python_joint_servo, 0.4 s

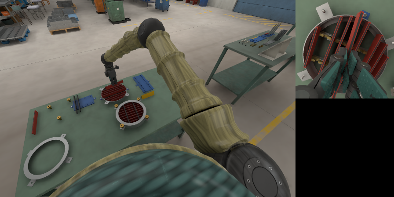R joints 107 6 32 63 -39 -56 -71, 935 -66 118, -1 0 -100, -98 -20 1, 5. Torso joints 780. Base. Camera 121 -32 775, 60 -27 -76, -41 -91 0
arm.servo_j([1.873, 0.101, 0.551, 1.099, -0.689, -0.970, -1.241])
arm.gripper.move(0.005)
torso.move(0.780)
base.move(0.000, 0.000, 0.000)

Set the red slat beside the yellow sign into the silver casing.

arm.servo_j([1.732, -0.004, 0.554, 0.790, -0.636, -1.074, -1.217])
arm.gripper.move(0.000)
